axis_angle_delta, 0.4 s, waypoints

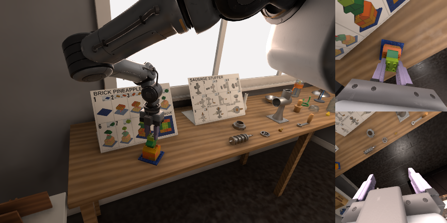R 428 -346 544, 0 0 -100, 0 -100 0, 94. L 372 373 122, 0 0 -100, -44 -90 0, 30. Base. Camera -302 386 595, 88 -10 -46, -9 -99 5

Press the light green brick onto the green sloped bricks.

right position: 0.0 0.0 -0.1
left position: 0.0 0.0 0.0; rotation: 0.18 0.96 -0.22 0.1; gripper: 6.4
base: 0.0 0.0 0.0
